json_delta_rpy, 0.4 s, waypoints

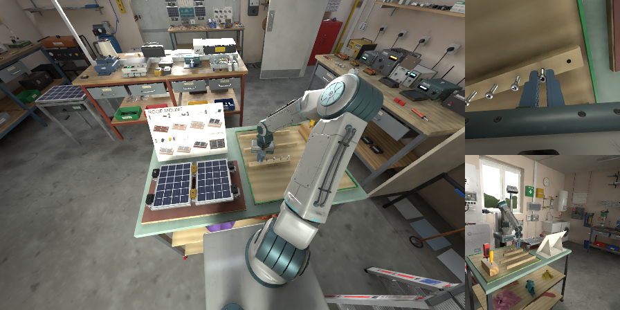R 505 -103 73, -1 0 -100, 26 97 0, 9. Base. Camera 0 137 736, 64 -11 -76, -17 -99 0

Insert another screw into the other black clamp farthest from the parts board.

{"arm": {"position": {"x": -0.8, "y": 5.3, "z": 77.9}, "rotation": {"roll": 0.0, "pitch": -0.1, "yaw": 0.0}, "grip": 0.00}, "base": {"forward": -0.3, "left": 0.0, "turn_left": 0.0}}
